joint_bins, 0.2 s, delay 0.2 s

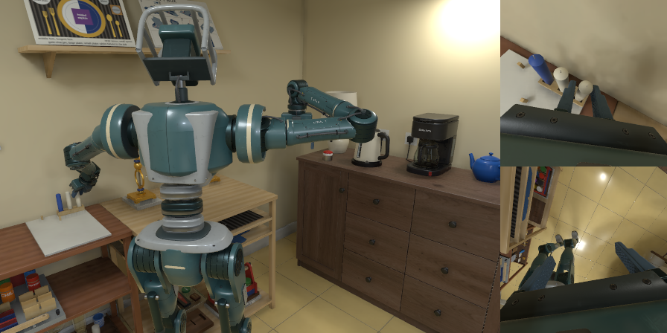R joints 114 84 -88 130 -71 108 -132, 299 -335 409, 0 0 -100, 0 -100 0, 110. L joints 40 61 -58 43 -146 42 79, 455 753 98, 24 66 -71, 94 -35 0, 29. Torso joints 483. Base. Camera -951 -381 696, 94 17 -28, 17 -99 -2

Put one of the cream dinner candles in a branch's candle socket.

128 128 128 128 128 128 128 255 128 128 128 128 128 128 128 30 128 128 128 128
